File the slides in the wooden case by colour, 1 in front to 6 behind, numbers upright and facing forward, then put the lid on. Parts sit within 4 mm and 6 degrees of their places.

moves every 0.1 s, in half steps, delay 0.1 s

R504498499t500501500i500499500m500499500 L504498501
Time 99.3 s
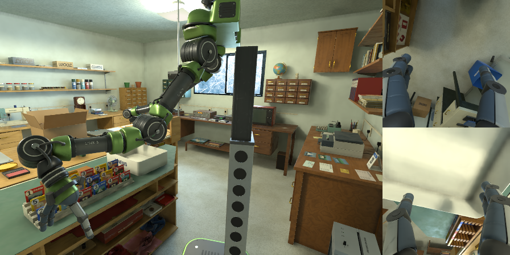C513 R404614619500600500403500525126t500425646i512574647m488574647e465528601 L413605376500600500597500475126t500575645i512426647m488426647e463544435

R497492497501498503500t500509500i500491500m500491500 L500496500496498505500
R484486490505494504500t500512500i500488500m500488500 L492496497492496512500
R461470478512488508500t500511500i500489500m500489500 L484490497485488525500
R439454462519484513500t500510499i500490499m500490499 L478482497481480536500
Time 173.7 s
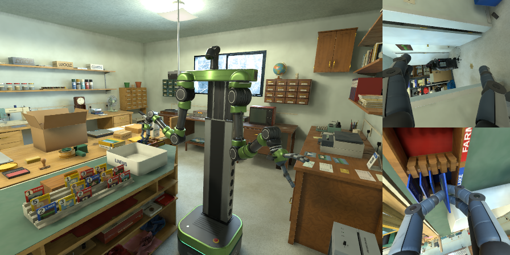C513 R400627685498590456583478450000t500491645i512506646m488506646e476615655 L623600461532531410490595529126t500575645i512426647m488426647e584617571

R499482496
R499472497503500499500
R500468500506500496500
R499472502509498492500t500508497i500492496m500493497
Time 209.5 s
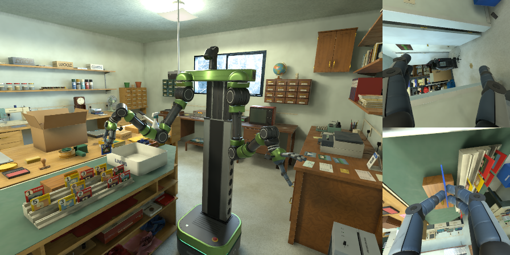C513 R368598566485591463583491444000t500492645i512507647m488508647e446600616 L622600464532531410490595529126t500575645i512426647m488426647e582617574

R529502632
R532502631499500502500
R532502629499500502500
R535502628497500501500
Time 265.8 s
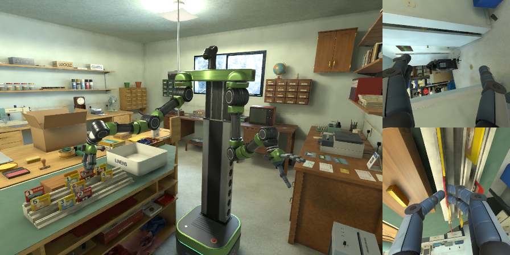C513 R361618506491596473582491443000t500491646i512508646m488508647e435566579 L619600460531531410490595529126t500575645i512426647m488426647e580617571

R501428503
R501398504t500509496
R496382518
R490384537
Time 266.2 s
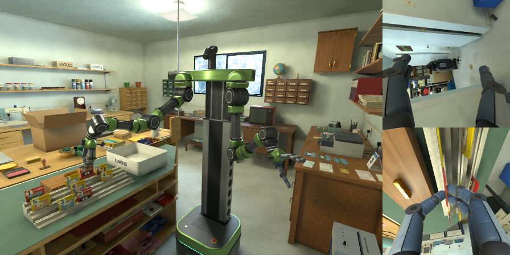C513 R361606506491596472582491443000t500492645i512508646m488507647e434564578 L619600460531531410490595529126t500575645i512426647m488426647e580617571

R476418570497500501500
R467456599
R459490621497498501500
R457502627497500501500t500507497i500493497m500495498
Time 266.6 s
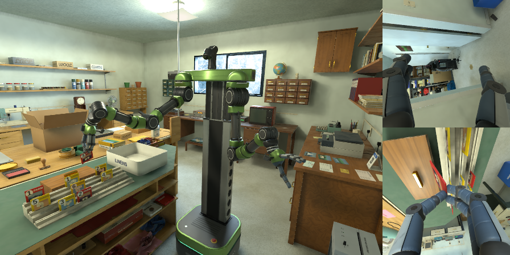C513 R357593518490595471582491443000t500493644i512507646m488505646e431570585 L619600460531531410490595529126t500575645i512426647m488426647e580617571

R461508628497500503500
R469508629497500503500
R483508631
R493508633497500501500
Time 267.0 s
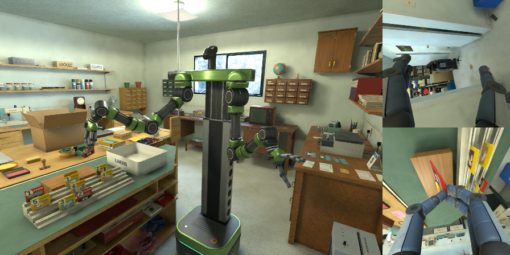C513 R350594540489595469582491444000t500493644i512507646m488505646e429581598 L619600460531531410490595529126t500575645i512426647m488426647e580617571

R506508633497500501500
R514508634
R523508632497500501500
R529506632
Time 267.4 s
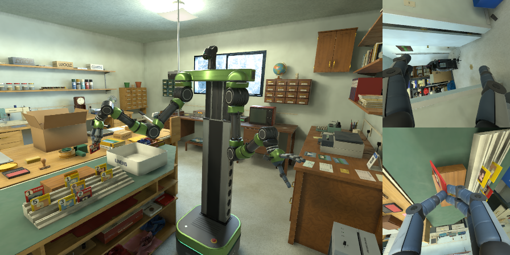C513 R350596563488594468582491444000t500493644i512507646m488505646e432592611 L619600460531531410490595529126t500575645i512426647m488426647e580617571

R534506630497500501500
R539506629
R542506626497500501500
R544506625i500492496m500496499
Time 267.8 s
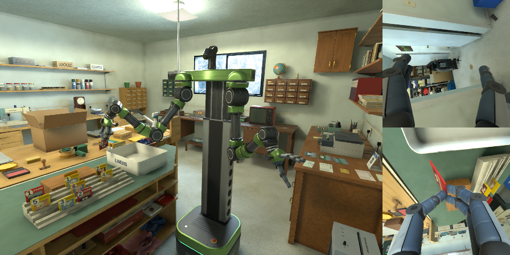C513 R356597585487593466582491444000t500493644i512507646m488505646e438600623 L619600460531531410490595529126t500575645i512426647m488426647e580617571

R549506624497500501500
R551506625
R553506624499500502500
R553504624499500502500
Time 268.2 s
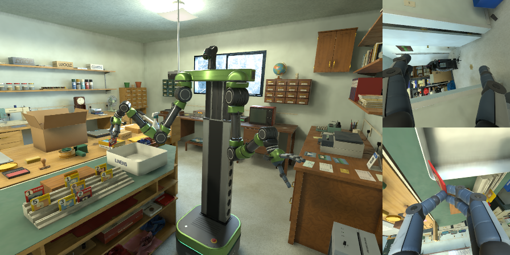C513 R364598607486593465582491444000t500493644i512507646m488505646e445607634 L619600460531531410490595529126t500575645i512426647m488426647e580617571

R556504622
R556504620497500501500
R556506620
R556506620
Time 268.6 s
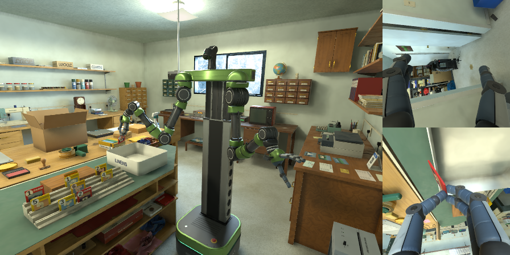C513 R373599628485592464583491444000t500493644i512507646m488505646e454611643 L619600460531531410490595529126t500575645i512426647m488426647e580617571

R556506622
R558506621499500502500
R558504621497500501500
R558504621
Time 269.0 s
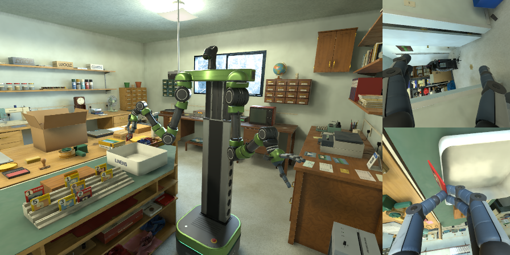C513 R382600649484592463583492444000t500493644i512507646m488505646e461613650 L619600460531531410490595529126t500575645i512426647m488426647e580617571

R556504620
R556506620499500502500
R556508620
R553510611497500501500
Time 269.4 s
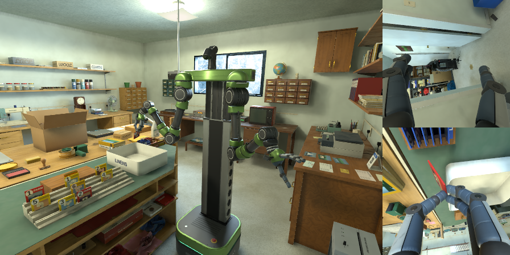C513 R392601670484591462583491444000t500493644i512507646m488505646e466614656 L619600460531531410490595529126t500575645i512426647m488426647e580617570

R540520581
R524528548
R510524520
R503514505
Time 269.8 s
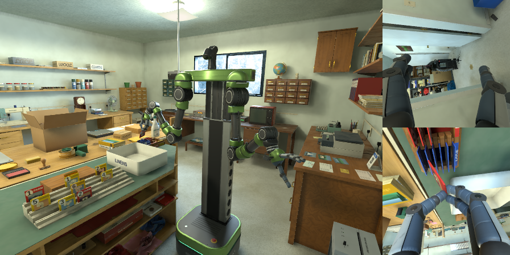C513 R398605684483590460583491445000t500493644i512507646m488505646e469614658 L619600460531531410490595529126t500575645i512426647m488426647e580617570

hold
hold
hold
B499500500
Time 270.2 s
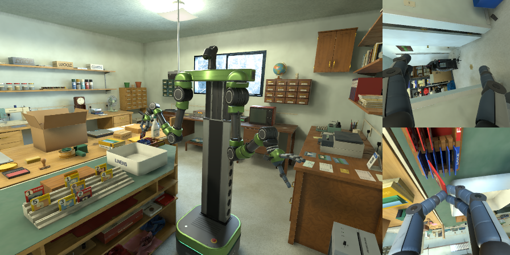C513 R398606684484591461583491444000t500493644i512507646m488505646e470614658 L619600460531531410490595529126t500575645i512426647m488426647e580617571

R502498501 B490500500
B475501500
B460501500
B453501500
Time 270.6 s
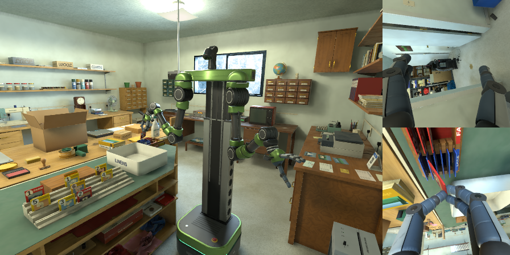C513 R401606687484591461583491445000t500493644i512507646m488505646e475614665 L621600464531531410490595530126t500575645i512426647m488426647e585617578

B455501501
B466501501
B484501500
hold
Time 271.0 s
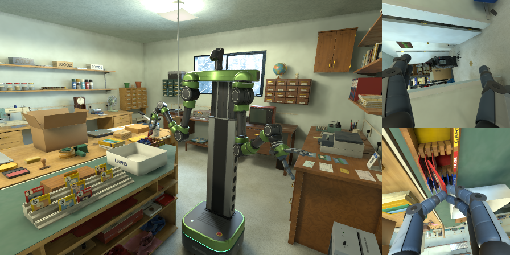C513 R413605704483590460583491445000t500493644i512507646m488505646e484614677 L634599481531530410489595528126t500575645i512426647m488426647e594617589

hold
hold
hold
hold
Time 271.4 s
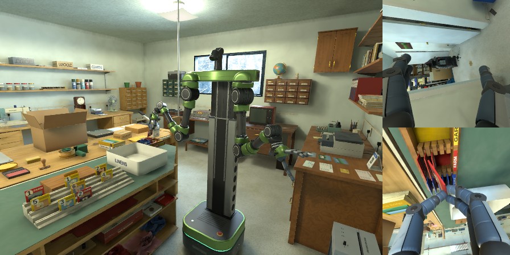C513 R411606700484591461583491445000t500493644i512507646m488505646e483614676 L632600477531531410490595529126t500575645i512426647m488426647e594617588

hold
Rt500506498m500494498
hold
hold
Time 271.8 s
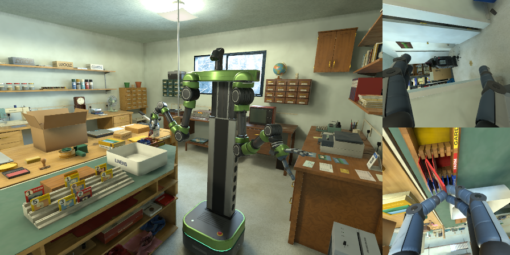C513 R412606702483590461583491445000t500494644i512507645m488505647e484614676 L633600478531531410490595529126t500575645i512426647m488426647e594617589

hold
hold
hold
R499514502
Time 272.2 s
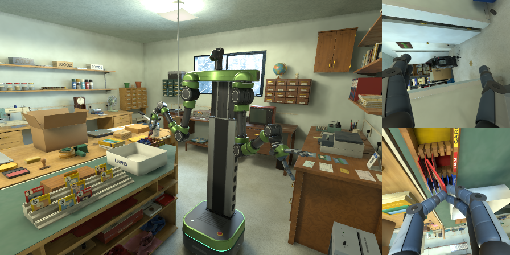C513 R412606702484591461583491445000t500494645i512507646m488505647e484614676 L633600478531531410490595529126t500575645i512426647m488426647e594617589

R497530501
R496546499
R498550499
R500538500
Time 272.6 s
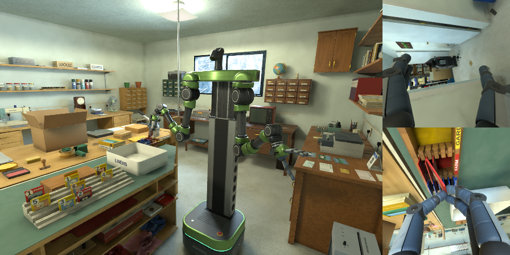C513 R411611702484591461583491445000t500494645i512507646m488505647e487615673 L633600478531531410490595529126t500575645i512426647m488426647e594617589

R502524501
R502510501
hold
hold
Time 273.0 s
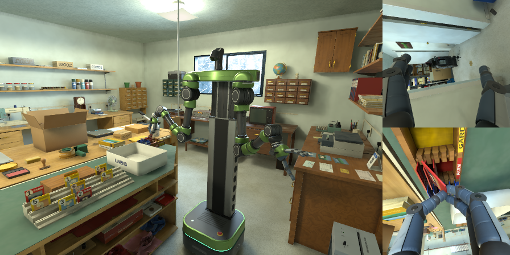C513 R411616702483591461583491445000t500494645i512507646m488505647e489616672 L633600478531531410490595529126t500575645i512426647m488426647e594617589

hold
R499500502497502501500
R499500504494502504500
R497502503489504507500
R497502503487504508500
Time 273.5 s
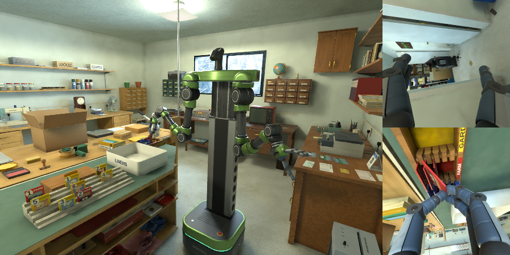C513 R411616702482590459582491444000t500494645i512507646m488504647e489616672 L633600478531531410490595529126t500575645i512426647m488426647e594617589

R496502505485506508500
R496502505484506509500i500491496m500494497
R496502505482506509500
R496504505484506509500
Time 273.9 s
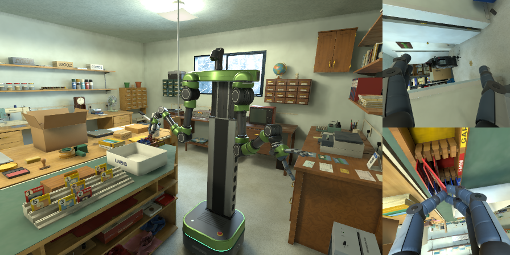C513 R410616702476584452581490442000t500494645i512507645m488502646e491616672 L633600478531531410490595529126t500575645i512426647m488426647e594617589

R496504505487506508500
R499506504489504507500
R499510502
R499512502497502501500
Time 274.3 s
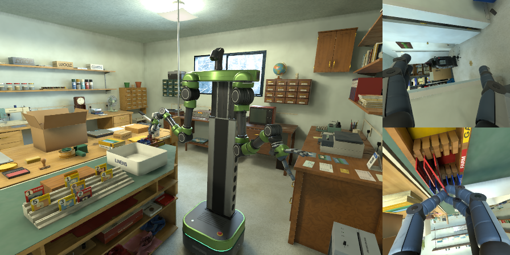C513 R409617703471579446580489440000t500494645i512506645m488502645e492616671 L633600478531531410490595529126t500575645i512426647m488426647e594617589

R500510500
hold
hold
hold
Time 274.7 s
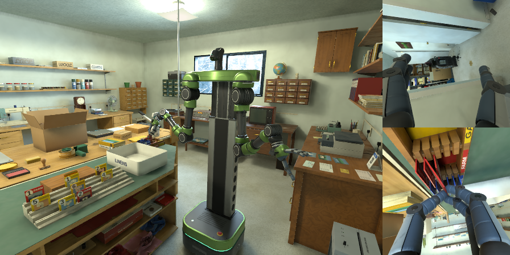C513 R409618703470579446579489440000t500494645i512506645m488502645e492616671 L633600478531531410490595529126t500575645i512426647m488426647e594617589

Rt500505498i500493497m500497498
Rt500502499i500498499m500499499
Rt500499500i500501500m500501500
Rt500498500i500502500m500502500
Rt500496500i500503500m500503500
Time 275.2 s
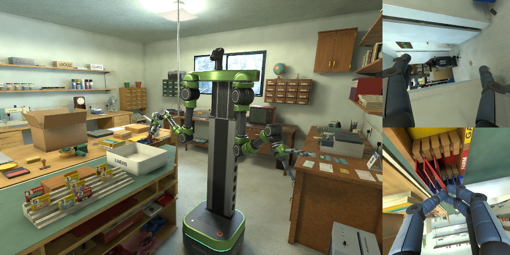C513 R409618703470579446579489440000t500493645i512509646m488503645e492616671 L633600478531531410490595529126t500575645i512426647m488426647e594617589

Rt500495500i500504499m500505500
Rt500494501i500507500m500512501
Rt500495501
Rt500496501i500504501m500508501
